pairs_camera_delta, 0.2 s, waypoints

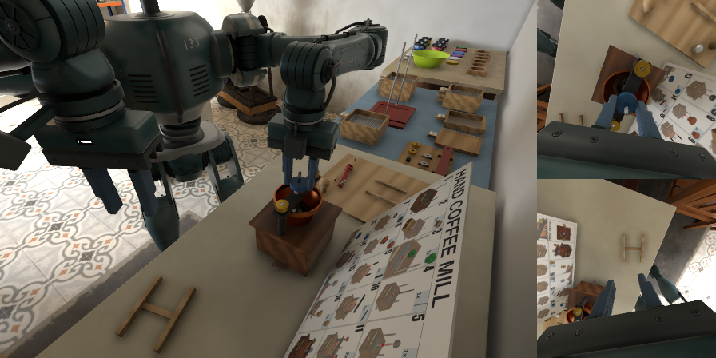R -178 32 350, 1 79 62, -100 -5 8, 40. L 59 2 517, 2 78 62, 91 24 -34, 34. Base. Camera 512, -2 -79 -62

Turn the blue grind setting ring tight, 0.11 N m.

R: position x=+1 y=+1 z=+1 | L: position x=+0 y=+3 z=+2 rotation rx=+0.8 ry=+22.6 rz=+18.3 grip=-9 | base forward=+0 left=+0 turn_left=+0.0
